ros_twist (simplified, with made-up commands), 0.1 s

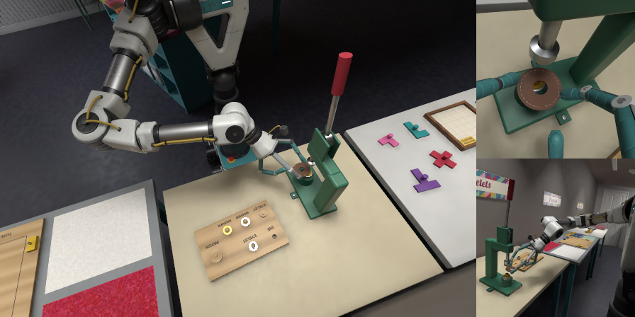R 534 103 89, 46 55 -70, 68 -72 -11, 44, tips 0 -57 199, 11 7 200, -14 8 146. Camera 828 -137 765, -53 9 -84, 30 95 -8

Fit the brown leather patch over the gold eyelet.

twist: {linear: {x: 0.006, y: 0.014, z: -0.008}, angular: {x: 0.00, y: 0.00, z: 0.00}}
gripper: {position: 0.041}
thumb: {thumb_x: 0.000, thumb_y: 0.000, thumb_z: 0.000}
index: {index_x: 0.000, index_y: 0.000, index_z: 0.000}
middle: {middle_x: 0.000, middle_y: 0.000, middle_z: 0.000}
